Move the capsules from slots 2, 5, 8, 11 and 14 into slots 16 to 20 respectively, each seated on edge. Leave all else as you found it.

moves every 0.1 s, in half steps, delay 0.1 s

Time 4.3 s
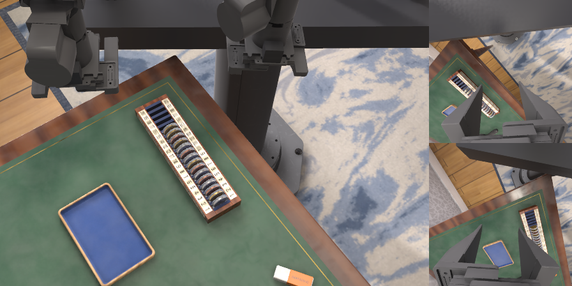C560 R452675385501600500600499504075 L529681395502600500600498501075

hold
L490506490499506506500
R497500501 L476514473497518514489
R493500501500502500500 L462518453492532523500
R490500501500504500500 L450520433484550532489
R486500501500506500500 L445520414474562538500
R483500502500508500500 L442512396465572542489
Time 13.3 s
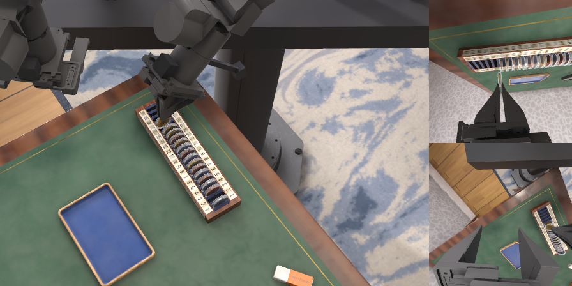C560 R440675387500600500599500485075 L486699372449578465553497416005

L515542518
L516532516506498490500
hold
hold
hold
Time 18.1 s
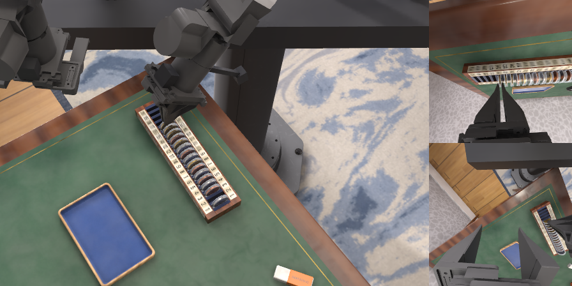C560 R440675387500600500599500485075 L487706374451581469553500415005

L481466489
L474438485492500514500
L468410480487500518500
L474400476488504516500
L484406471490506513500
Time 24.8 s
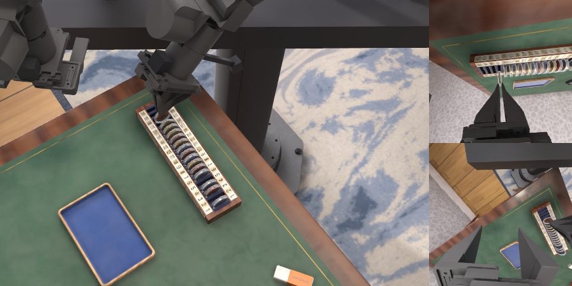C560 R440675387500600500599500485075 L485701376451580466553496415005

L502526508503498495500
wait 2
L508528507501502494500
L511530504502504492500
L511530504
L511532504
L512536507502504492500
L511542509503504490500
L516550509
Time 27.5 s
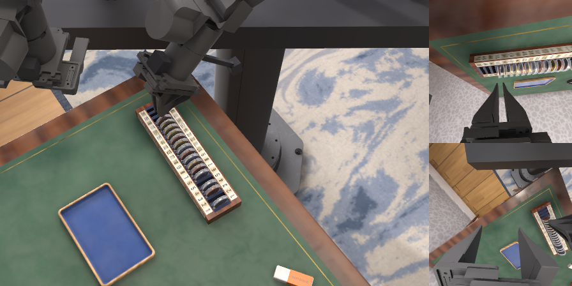C560 R440675387500600500599500485075 L485700375450580466552496415009

L555526427
L568526403509504496500
L567522398
L558520409505502498500
L544520435
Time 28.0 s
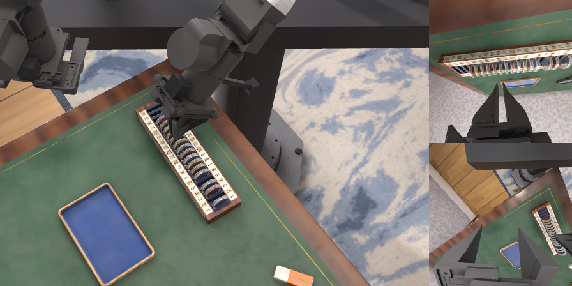C560 R440675387500600500599500485075 L493700361450580468552498415009

L528520463505504498500
L521526480
L515530490
L510532494
L510532494505504496500
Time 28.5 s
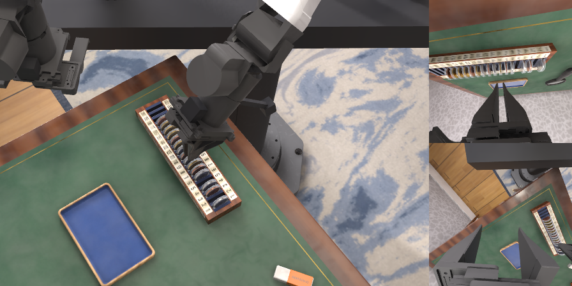C560 R440675387500600500599500485075 L498700354450580468553499415009

L511532492505502496500
hold
hold
L505520496
L505522498504502497500
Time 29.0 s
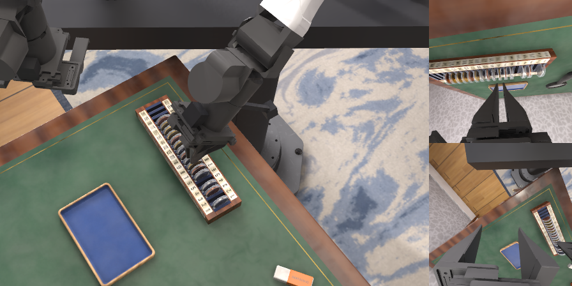C560 R440675387500600500599500485075 L499703353450581469553500415009

L509526500
L509528500
hold
L509528500
hold
L509528500505502496500
L509534505503504495500
L509540508502506492500
L508542509
L508544509
L510546510505504491500
L511548509
L511546509
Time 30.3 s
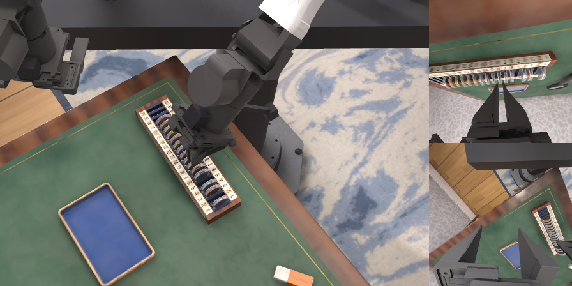C560 R440675387500600500599500485075 L499704354451582470552499414009

L509536505504502493490
L497500494497502501500
L486466480493502505500
L482460479492502507500
L482458479
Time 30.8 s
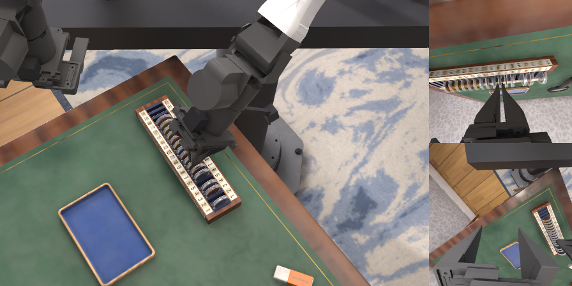C560 R440675387500600500599500485075 L500706354452583470552499414005

hold
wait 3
L479436477489502512500
L473408471484500516500
L470392467483500518500
L468380468482500520500
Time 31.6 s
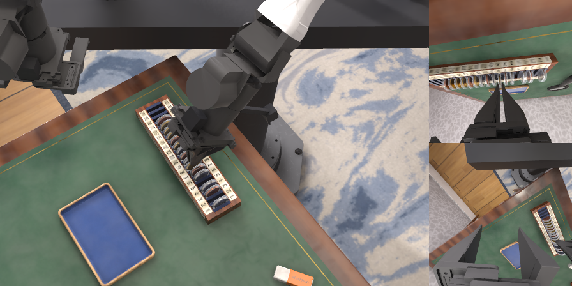C560 R440675387500600500599500485075 L499705353452582470552499414005

L470382476482496520500
L471398490484494516500
L464422514489492512500
L452444540491490508500
L432460576493490508500
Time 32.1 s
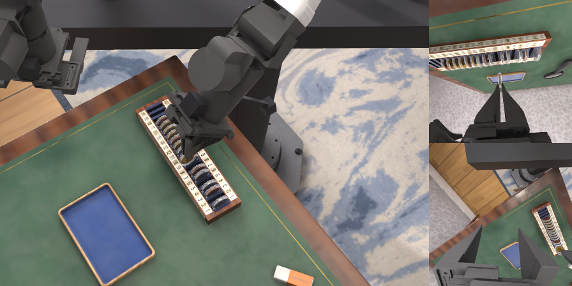C560 R440675387500600500599500485075 L497694352447577465553498415005

L414464608496494507500
L416466616
L433472602498498508500
L464510576502496501500
L490548550504494493500
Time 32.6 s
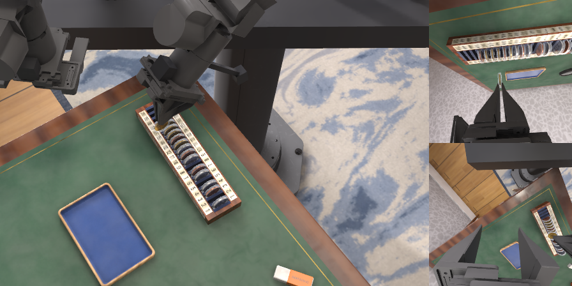C560 R440675387500600500599500485075 L484694369447577465552498414005

L499556534504494493500
L502554524502494492500
L506558522
L509562526506496490500
L509558526
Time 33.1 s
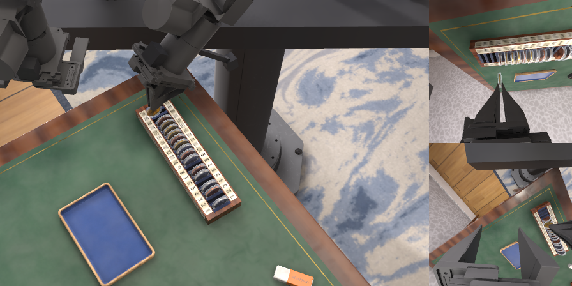C560 R440675387500600500599500485075 L482696375448578466552498415005

L509550521
L509542517504498493500
L509536512
L508532511
L508530511
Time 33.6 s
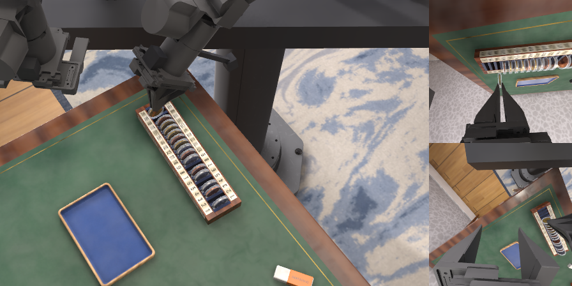C560 R440675387500600500599500485075 L483700377450580467552498415005

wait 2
L515540513508496491500
L522550515511496488500
L523556515
L525560516512496486500
L525560516
L522558517510498487500
L522556515
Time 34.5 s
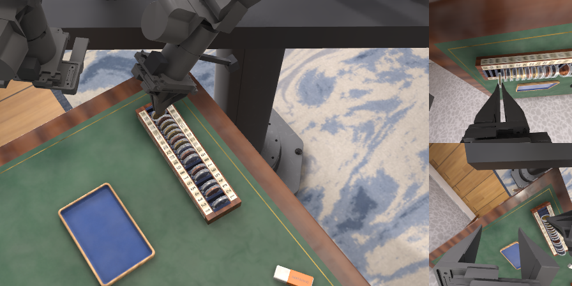C560 R440675387500600500599500485075 L484703378452582468553498415005

L520550514
L503518504504498497500
L485482494499498506500
L480472491498498508500
L481470489
hold
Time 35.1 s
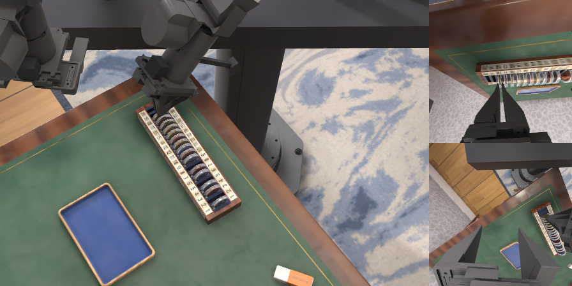C560 R440675387500600500599500485075 L484706379453583469553498415005

hold
L483474493498498508500
L483476493498498508510
L483476493498498508505
L482470492
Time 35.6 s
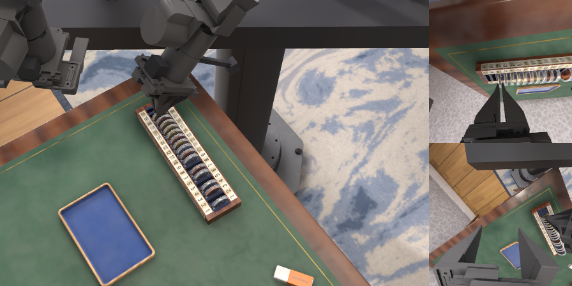C560 R440675387500600500599500485075 L484705378453583469553499415014

L473438487492500514500
L465404480489500519500
L467394477488504521500
L472394468485506522500
L495410451487508518500
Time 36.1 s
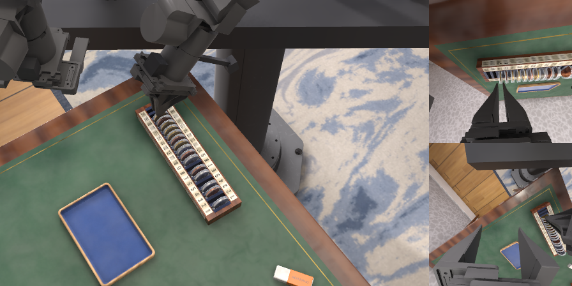C560 R440675387500600500599500485075 L484704378452582469553499415009

L521444434490510513500
L552498419498506503500
L577544417504504493500
L575548428506502490500
L555536448507502492500
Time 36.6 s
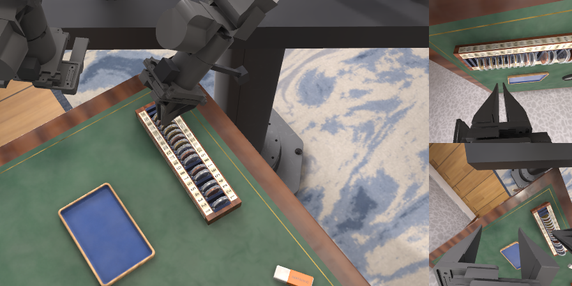C560 R440675387500600500599500485075 L487697368447578467552499415009

L534534473507504492500
L523536488
L515538497
L512536500508504493500
L510532499
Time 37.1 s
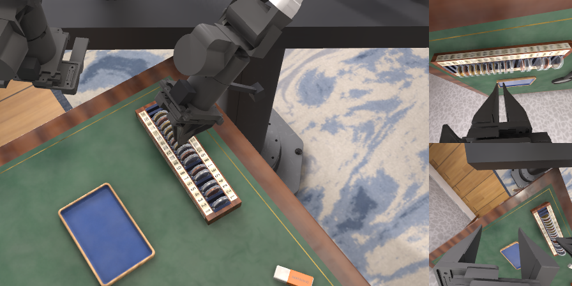C560 R440675387500600500599500485075 L494700360450580467553499415009

L508528498
L509524496505502496500
hold
L508526498
L512530500505502496500
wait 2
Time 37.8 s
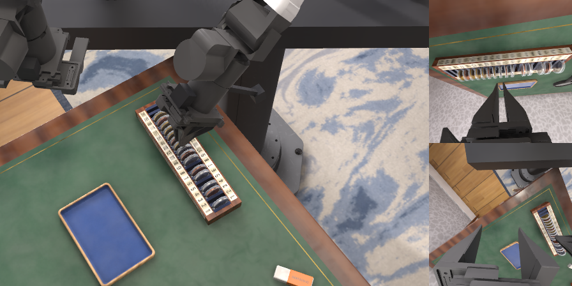C560 R440675387500600500599500485075 L494701361450581469553500415009

L512530500
L512528500503502495500
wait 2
L506530494500500496500
L502530492497496496500
L503532490
L502532492
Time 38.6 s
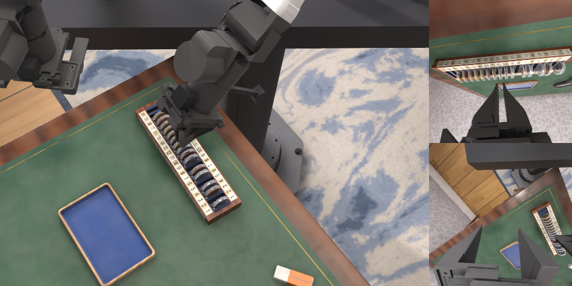C560 R440675387500600500599500485075 L495702361451581469553499415009

L504532493497498496500
L506534494500498496500
L509540496
L510546499501498494500
L510544499501498494500
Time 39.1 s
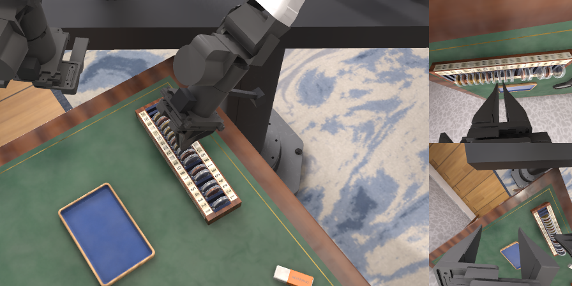C560 R440675387500600500599500485075 L495704361452582468553499415009

L505534498500498496490
L497502489497498501500
L489470482493498505500
L487464481
L486462480
hold
L487464481
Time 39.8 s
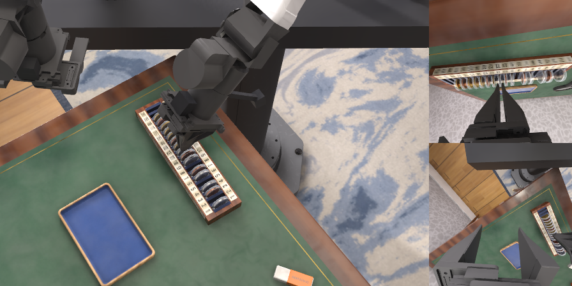C560 R440675387500600500599500485075 L495706361452582468553499415005

L489468482493498505500
hold
L489466482
L484440480489500512500
L477412476486500517500
L473394475485500519500
L469382473483500522500
L466382479482498520500
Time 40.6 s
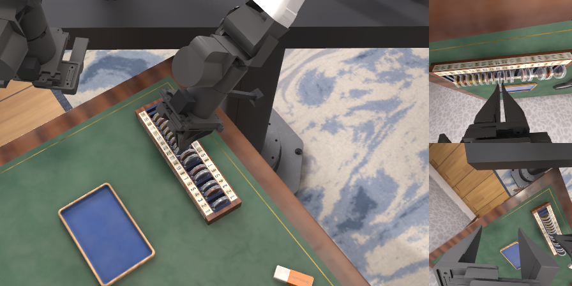C560 R440675387500600500599500485075 L495704360451581468553499415005

L466396488486496517500
L467420509490494510500
L465440533495492504500
L450448564
L437448588
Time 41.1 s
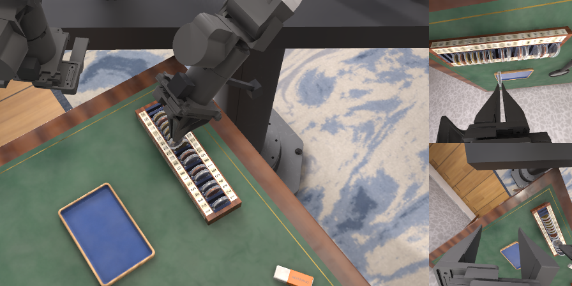C560 R440675387500600500599500485075 L491694359447577463555497416005

L431446590497498505500
L435448578495498509500
L452456553
L471474532495496509500
L488518525497494501500
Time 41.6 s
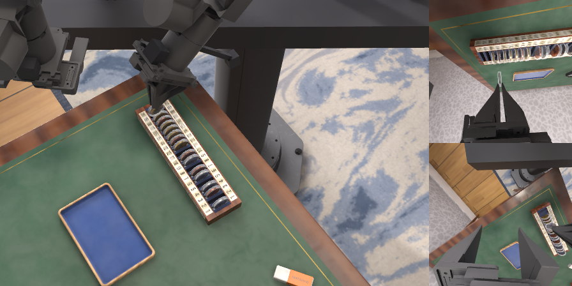C560 R440675387500600500599500485075 L482694376448578466552497415005

L501560523502496492500
L508572523503496490500
L510576524506498490500
L511572525506498490500
L512560520
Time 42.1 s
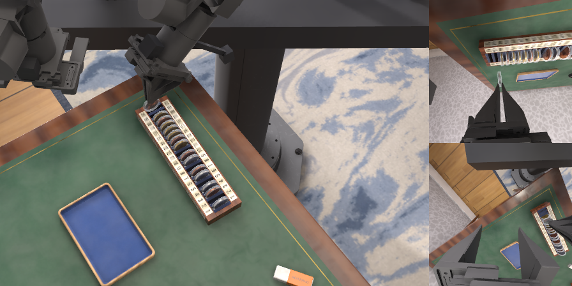C560 R440675387500600500599500485075 L481696379449578465553497415005

hold
hold
L502528508502498497500
L505526507503498495500
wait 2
L509534508504498493500
L512540507505500491500
L514544508
